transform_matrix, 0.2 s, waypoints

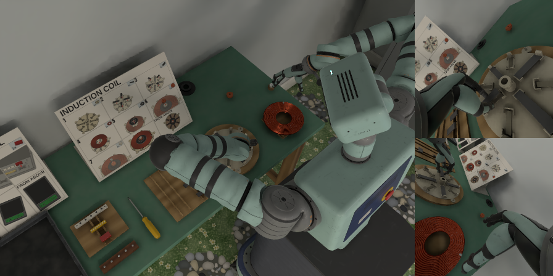R 434 -239 911, 0 0 -100, 82 57 0, 81, tips 13 -10 103, 20 89 104, 5 90 105. L 435 94 799, -1 0 -100, -100 2 1, 4, tips 13 -28 104, 13 -53 105, 6 -36 58. Base. Camera -51 561 1960, 41 -35 -84, -65 -76 0
right matrix: -0.566 0.824 0.000 0.434 0.824 0.566 0.002 -0.239 0.002 0.001 -1.000 0.911; gripper: 0.081; thumb: 0.013 -0.010 0.103; index: 0.020 0.089 0.104; middle: 0.005 0.090 0.105
left matrix: -0.021 -1.000 -0.005 0.435 -1.000 0.021 0.002 0.094 -0.002 0.005 -1.000 0.799; gripper: 0.004; thumb: 0.013 -0.028 0.104; index: 0.013 -0.053 0.105; middle: 0.006 -0.036 0.058
base: 0.000 0.000 0.000

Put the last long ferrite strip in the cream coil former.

right matrix: -0.566 0.824 -0.001 0.434 0.824 0.566 0.001 -0.239 0.001 0.000 -1.000 0.911
left matrix: -0.038 -0.999 0.000 0.433 -0.999 0.038 -0.002 0.095 0.002 0.000 -1.000 0.794; gripper: 0.001; thumb: 0.013 -0.030 0.104; index: 0.013 -0.051 0.105; middle: 0.006 -0.036 0.059
